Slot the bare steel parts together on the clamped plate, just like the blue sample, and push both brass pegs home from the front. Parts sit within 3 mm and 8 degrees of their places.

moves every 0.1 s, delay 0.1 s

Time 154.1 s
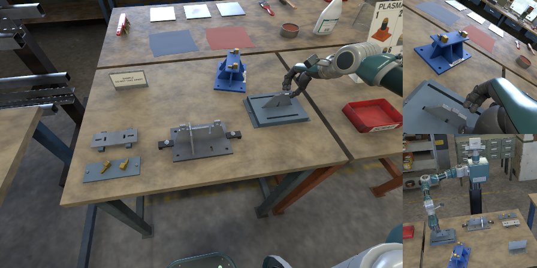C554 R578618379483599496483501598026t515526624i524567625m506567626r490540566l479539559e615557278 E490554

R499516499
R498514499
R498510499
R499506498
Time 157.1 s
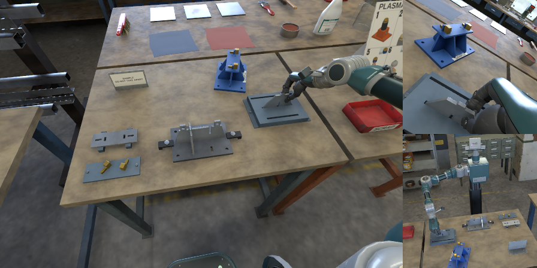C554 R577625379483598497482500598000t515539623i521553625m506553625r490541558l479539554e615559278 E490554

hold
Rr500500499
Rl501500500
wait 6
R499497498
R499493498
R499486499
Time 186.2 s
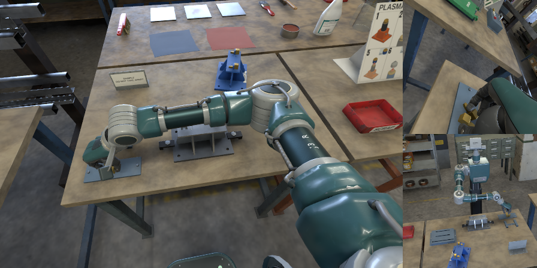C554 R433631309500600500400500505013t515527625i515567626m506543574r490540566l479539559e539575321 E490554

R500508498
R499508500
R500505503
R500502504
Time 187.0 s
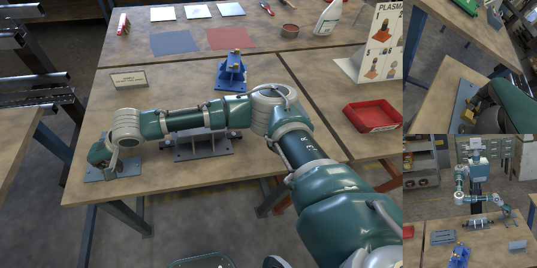C554 R433634311500600500400500506013t515527625i515567626m506543574r490540566l479539559e539577321 E490554

hold
Rt500506500i500494500
hold
Rt500506500i501493500
Rt500506500i501493500
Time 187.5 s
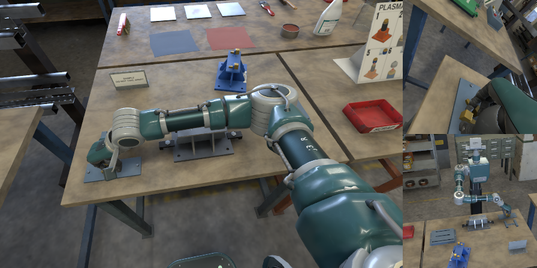C554 R433634311500600500400500506004t515533625i515560626m506543574r490540566l479539559e539577321 E490554

Rt500505500i501493500
Rt500503499i500496499
Rt500507497i501492496m500500499r500500498l500500499
Rt501510496i502490496m500500497r500500497l500500497
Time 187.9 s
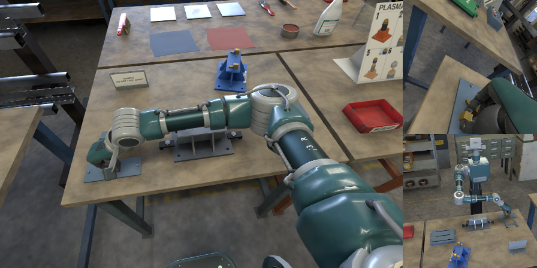C554 R433634311500600500400500506003t515533625i516558626m506543574r490540566l479539559e539577321 E490554

R500499499r500500497l501500497
R500496499t501511497m500500497r500500497
R500491499t501510498i501490497m500500497r500500497l501501498
R499486499m500500497r500500497l500500498
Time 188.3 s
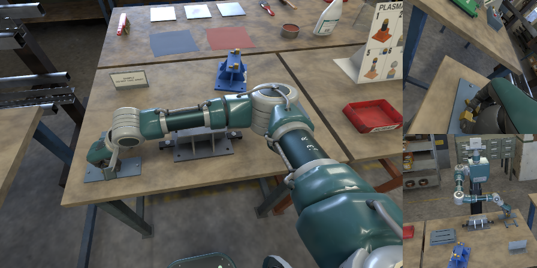C554 R433632311500600500400500506002t515534624i516559626m507544570r490540562l479540556e539576321 E490554

R499485499
R499488498t501510497m500500497r500500497l500500498
R500492498
hold
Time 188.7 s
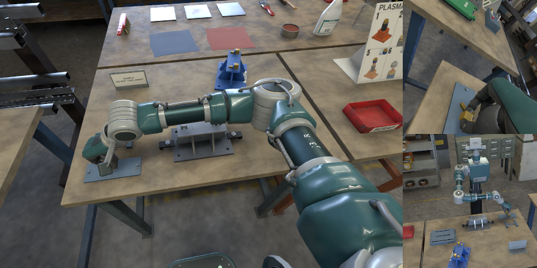C554 R433627311500600500400500506002t515534625i516559626m507544566r490540558l479540553e539574321 E490554

R499499499m500500497r500501499l500501498
hold
hold
R507496501m500501499r499501499l500501499
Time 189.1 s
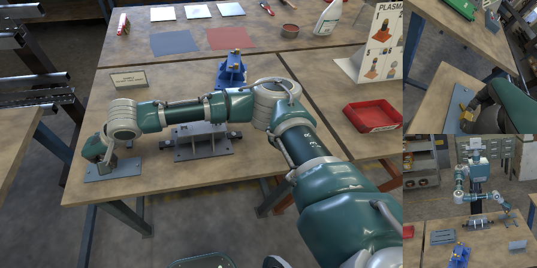C554 R433627311500600500400500506002t515534625i516559626m507544564r491541557l478541551e539574321 E490554

R517492503500499500500
R531486507501498500500
R543480509501498500500r500502499e544485499
R553476512500497500500e552479496
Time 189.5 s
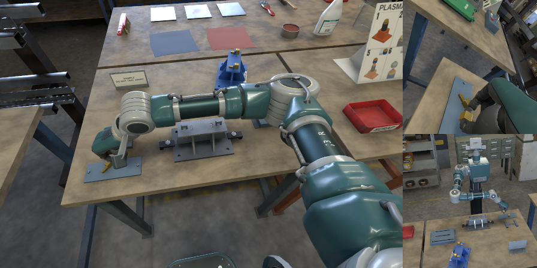C554 R445622314500600501400500504002t515534625i516559626m507545563r490542556l478542551e552570321 E490554

R557475513500497499500
R559476513500497499500
R559479513500496500500
R560486514500496500500
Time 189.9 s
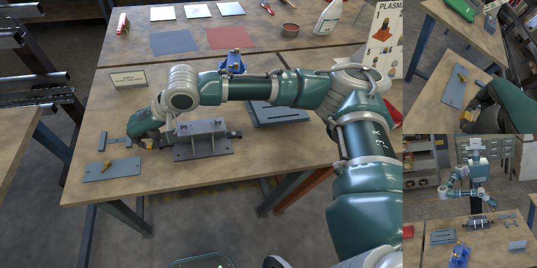C554 R471611320499600501400499499002t515534625i516559626m507545563r490543556l478542550e577562315 E490554

R562492514500497499500
R563498514500497499500e548496466
R563502515500496499500e544496464
R558503514501497499500e536497466
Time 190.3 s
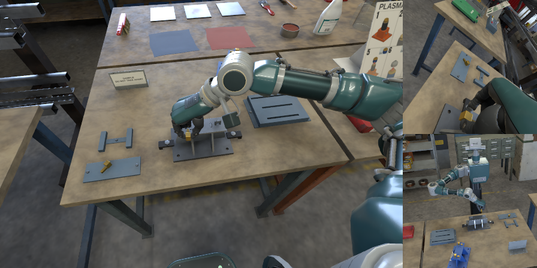C554 R498610327499600501400499493002t515534625i516559626m507545563r490543556l478542550e598561301 E490554

R550504511500498499500e526498472
R534503507500498499500
R520502505
R508500502
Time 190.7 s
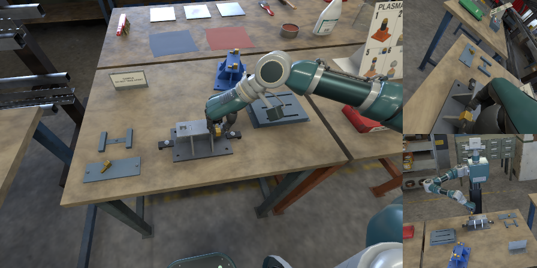C554 R513611331499600501400499491002t515534625i516559626m507545563r490543556l478542550e606561292 E490554

hold
hold
R499502500500499499500
R499504501499499500500
R498505503499499500500
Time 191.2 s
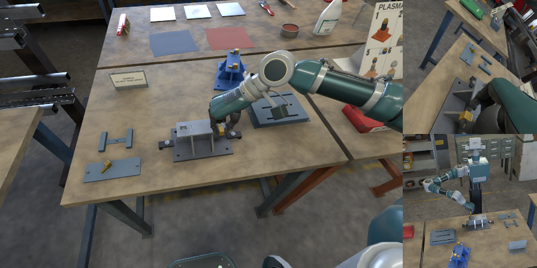C554 R514612332500600501401500490002t515534625i516559626m507545563r490543556l478542550e606561292 E490554

R497505504499498501500
R498504504
R498502504
R498500503
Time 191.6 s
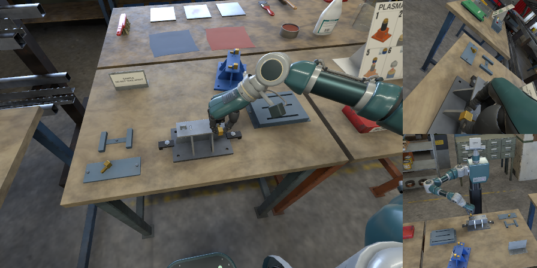C554 R514614334499600499401498488002t515534625i516559626m507545563r490543556l478542550e605562293 E490554

R499499502
hold
hold
hold
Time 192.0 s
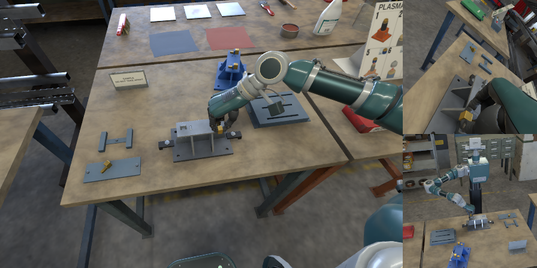C554 R514614335499600499401498488002t515534625i516559626m507545563r490543556l478542550e604562294 E490554

R499500498502500500500
R499500498503500500500
R499499498504500500500
R499499500505500501500
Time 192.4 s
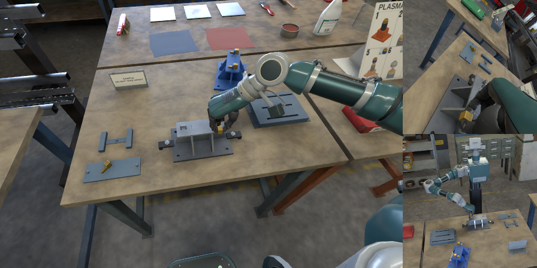C554 R514614335498600503401499488002t515534625i516559626m507545563r490543556l478542550e605562293 E490554

R498499502
R498500504
R498500506499500500500
R498500507498500499500t502510497
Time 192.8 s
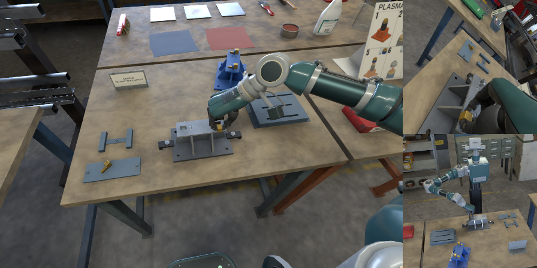C554 R513614337497600505401498488002t515534625i516559626m507545563r490543556l478542550e605563293 E490554

R498500506498500499500
R498500505498500500500
R498500504
hold
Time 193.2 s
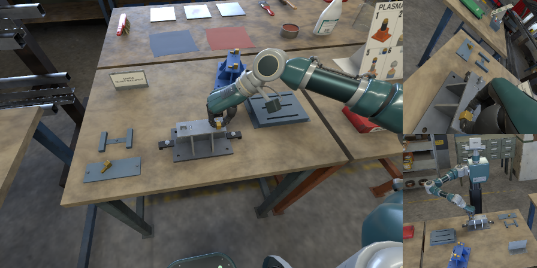C554 R513614340498600502401498488002t516534625i516559626m507545563r490543556l478542550e603563296 E490554

R499500500
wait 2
R499499500t501505499i501495499
R499497500t499500500i500499500
R498493499500501499500t500499500i500501500
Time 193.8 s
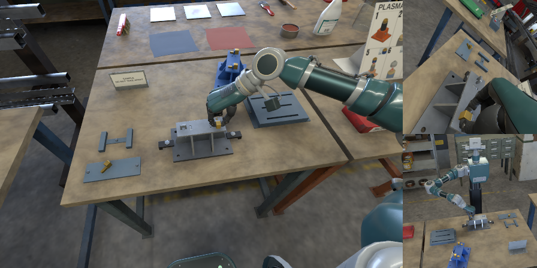C554 R513614340498600502401498488004t516534625i516559626m507545563r490543556l478542550e602563296 E490554

R495488497t500499500i500501500
R483484494501503500500t500498500i500502500
R470483490501506500500t500498500i499503500e491491511
R453487485502510499500t500494499i499508499m500498503r500499504l500499503
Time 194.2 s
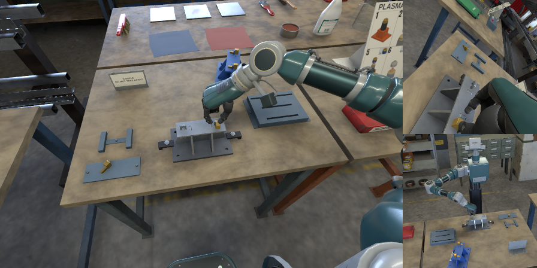C554 R506608338499600503400499493007t516531625i516561626m507545563r490543556l478542550e600560299 E490554

R440491482502513499500t499493499i499508499m500498504
R433495480502514499500m500499507r500498507l501498506
R431498480503514499500l501499503
R432503479503514499500r500501503e445498532
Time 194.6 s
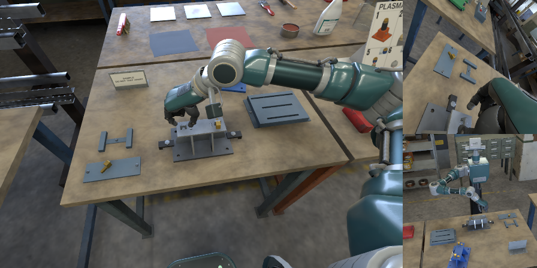C554 R476606330503600508401502516017t515524624i515570625m507543570r490541563l479540556e583558312 E490554

R433510479503514499500m499500502r500500502l500500502e438500529
R434517480503514500500m499500502r500500502
R436522481503513500500m500500502r500499502
R437525481503513500500m500500502l500500502
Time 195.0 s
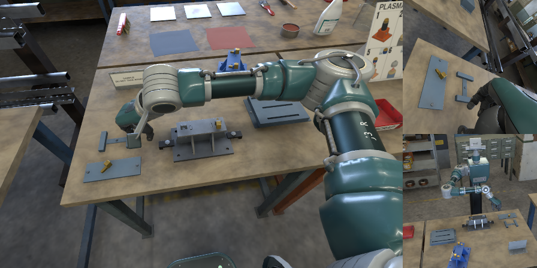C554 R452612323506599511406502533018t515524624i515570625m506543572r490541565l478539558e554561323 E490554

R440527482503513499500
R449526485503512499500m500501502e438519496
R462525488503509500500e453515493
R478520493502506500500
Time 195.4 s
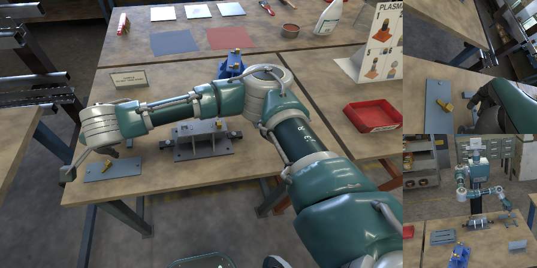C554 R430623317509599514412501548018t515524624i515570625m506543574r490540566l478539559e528568322 E490554

R491513497501504500500
R498506499
hold
hold
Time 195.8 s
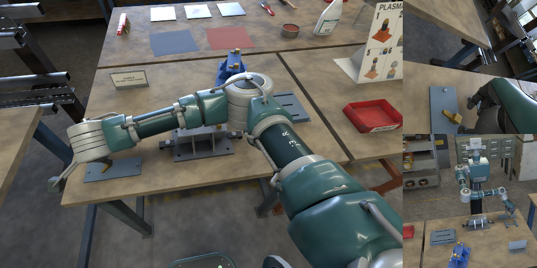C554 R428626316509598515414500551018t515524624i515570625m506543574r490540566l478539559e525571321 E490554

hold
R501504499
R501509500
R501514500
R501516500
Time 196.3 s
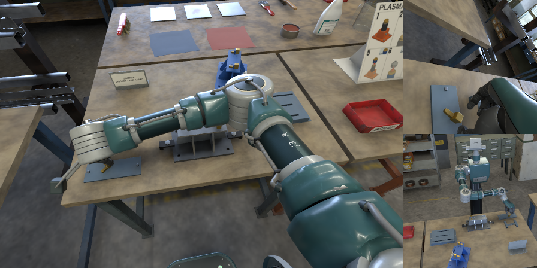C554 R428629316509599515414500551018t515524624i515570625m506543574r490540566l478539559e525573320 E490554

R501514499
R500509499
R500504499
hold
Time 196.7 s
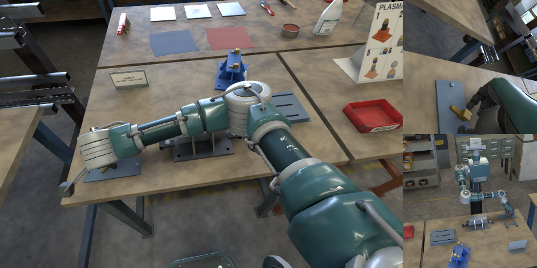C554 R428634316509598515414500551018t515524624i515570625m506543574r490540566l478539559e525575320 E490554

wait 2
Rt500502500i500497500
Rt500504500i500495500
Rt500504500i500495500
Rt500504500i500495500
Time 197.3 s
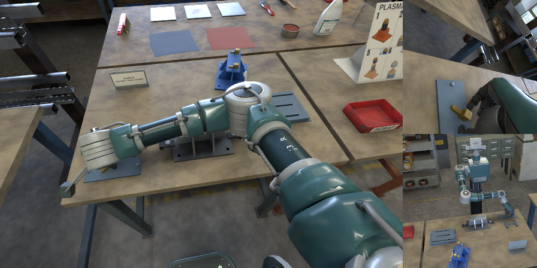C554 R428634316509599515414500551013t515527624i515566625m506543574r490540566l478539559e525575320 E490554

Rt500504500i501495500
Ri501495500
Rt500503500i501495500
Rt500504500i500495500
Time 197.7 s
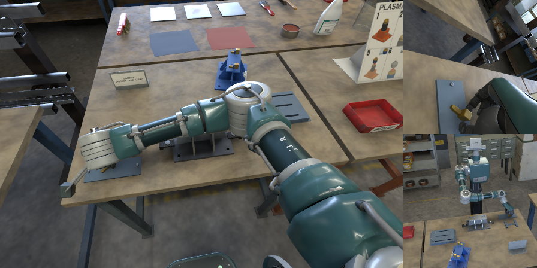C554 R428634316509599515414500551007t515531624i516561626m506544574r490540566l478539559e525575320 E490554

Rt500504500i500494500
Rt500501500i500498499
Rt500504498i501494497m500500499r500500499l501500499
Rt501508497i502491496m500500497r500500497l501500497
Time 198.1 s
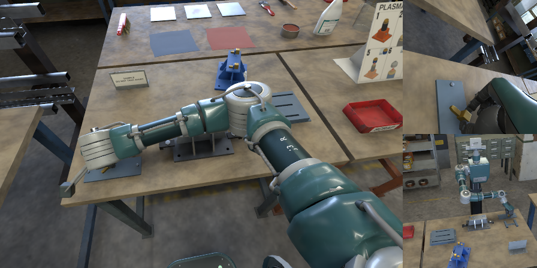C554 R428634316509598515414500551004t515532624i516558625m506544574r490540566l479539559e525575320 E490554

hold
R500497499i501493498m500500497r500500497l501500497
R500494499m500500497r500500497
R500489499m500500497l500500498
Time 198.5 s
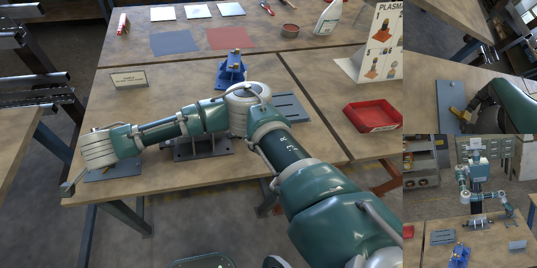C554 R428633316509598515414500551003t515533624i516557625m506544571r490540562l479539556e526575320 E490554

R499485499m500500497r500500497l500500498
R499485499
R500489499m500500497r500501497l500501498
R500494499e501493502
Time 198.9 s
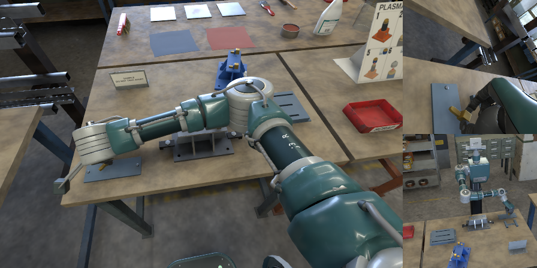C554 R428628316509598515414500551003t515533624i516557625m507544568r490540559l479540554e526572320 E490554

Rm500500497l500501498
Rm500500497r499501499
hold
hold
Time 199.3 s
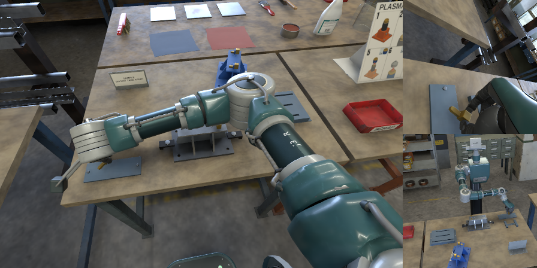C554 R428627316509599515414500551003t515533624i516557625m507544564r490542557l478541551e525571321 E490554

R504498499500504500500m500501499r500501499l500501499
R508495500500510500500
R515490502501518500500
R522487504501526500500
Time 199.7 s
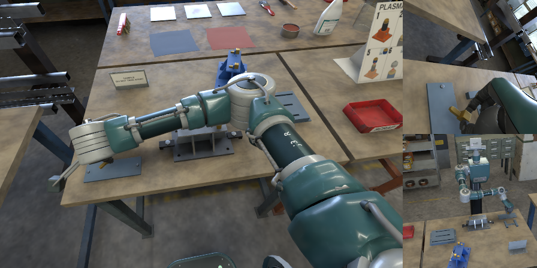C554 R432625317511598514423500563004t515533624i516557625m507545563r490542556l478542551e526571321 E490554

R527484505500531500500
R529483505500534499500e497497500
R530482505500536499500e494493500
R529482504500536499500e493482502
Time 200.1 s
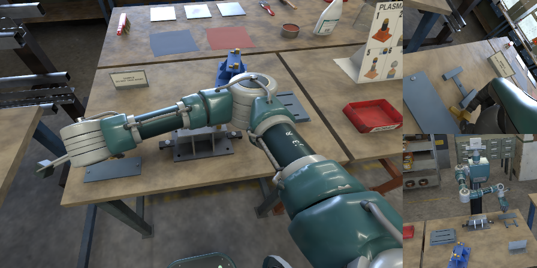C554 R445618319516598507462499592004t515533624i516557625m507545563r490542556l478542551e526570321 E490554

R529482504500536499500e495470504
R530483505500536499500e497463504
R530487505500535499500e500464503
R531491506501536499500e502472502
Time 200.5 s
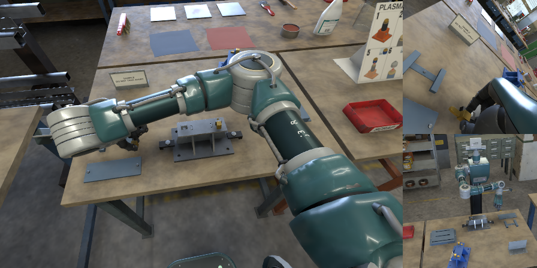C554 R458611322518598499514499599004t515533624i516557625m507545563r490542556l478542551e525556323 E490554

R531495506501536499500
R531499505500536500500
R531502505500536500500e508473500
R531502505500536500500e508471499
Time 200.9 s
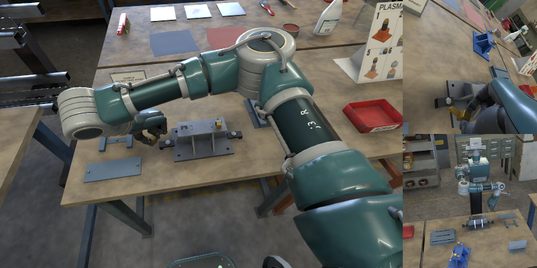C554 R473610325514599491567497574004t515533624i516557625m507545563r490542556l478542551e528547323 E490554

R530501505500536500500e512475499
R530501505500535500500e512476498
R528502505501532500500e511476497
R523502503501527500500e510480497
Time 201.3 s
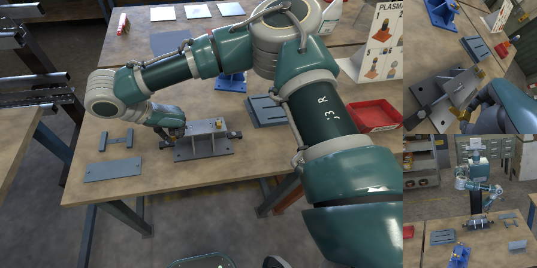C554 R484611327509599488593497537004t515533624i516557625m507545563r490542556l478542551e533536322 E490554

R516501502500519500500e507488498
R509501501500511500500e504494499
R503501499500505500500e501497499
R500500499e500500500
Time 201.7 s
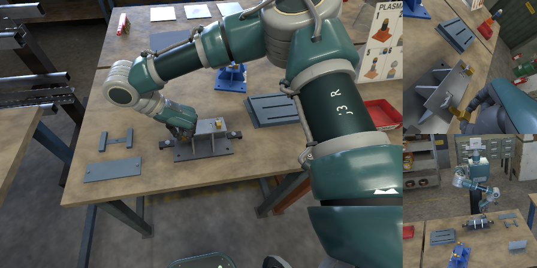C554 R489612328506599487598497518004t515533624i516557625m507545563r490542556l478542551e535532321 E490554

Re499500500
hold
hold
R500501500
R500502502499501499500
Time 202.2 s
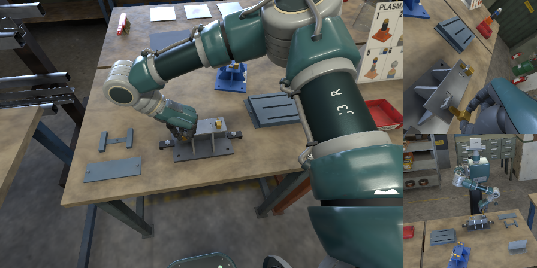C554 R489612328506599487598497518004t515533624i516557625m507545563r490542556l478542551e535532321 E490554

R500503504
R499502504
R499501503
R499500502
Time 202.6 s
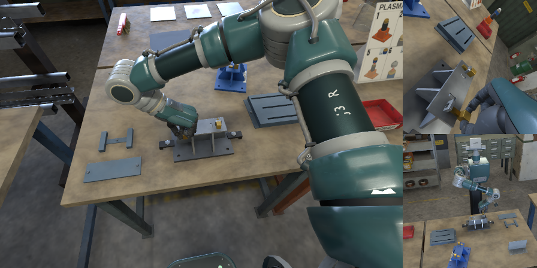C554 R489613330506599486598496517004t515533624i516557625m507545563r490542556l478542551e535533321 E490554

hold
hold
hold
R499499498502500500500
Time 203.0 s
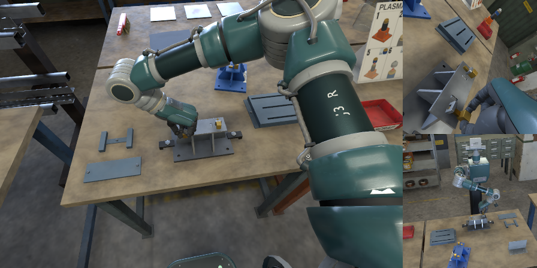C554 R489613330506599486598496517004t515533624i516557625m507545563r490542556l478542551e535533321 E490554

R499499498504500500500
R499500500504500500500
R499500503503500500500
R498500505501500500500
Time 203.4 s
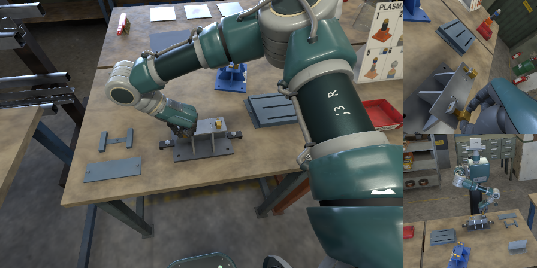C554 R489613331506599491598495517004t515533624i516557625m507545563r490542556l478542551e534533321 E490554

R498499507499500500500
R498500508497500500500
R498500507
R498500504499500499500
